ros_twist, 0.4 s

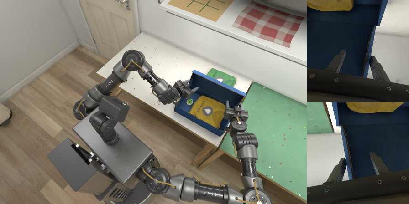R 667 -318 195, 84 41 -36, -46 88 -7, 61. L 620 -59 195, 92 -13 -37, 16 99 5, 61. Base. Camera -6 -312 1060, 37 35 -86, 67 -74 -1

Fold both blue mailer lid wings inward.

right_twist: {linear: {x: -0.026, y: 0.006, z: -0.007}, angular: {x: 0.13, y: 0.02, z: 0.10}}
right_gripper: {position: 0.070}
left_twist: {linear: {x: -0.025, y: -0.011, z: -0.006}, angular: {x: -0.22, y: 0.04, z: -0.23}}
left_gripper: {position: 0.070}
cmd_vel: {linear: {x: 0.000, y: 0.000}, angular: {z: 0.000}}
